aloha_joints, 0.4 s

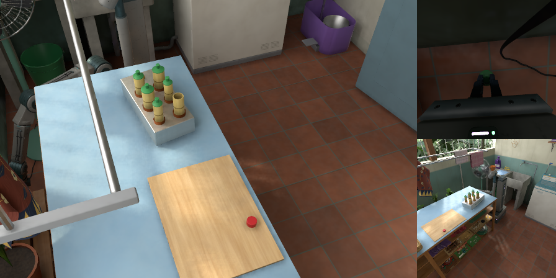R joints -21 82 10 68 -40 25 61, 637 258 97, 21 -3 -98, -8 -100 1, 14. Torso joints 26. Base. Camera 245 1801 1896, -28 -61 -74, -91 42 0
[-0.361, 1.424, 0.173, 1.190, -0.692, 0.433, 1.069, 0.13, 0.026, 0.000, 0.000, 0.000]

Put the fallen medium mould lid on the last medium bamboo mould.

[-0.360, 1.419, 0.183, 1.202, -0.687, 0.428, 1.067, 0.00, 0.025, 0.000, 0.000, -0.001]
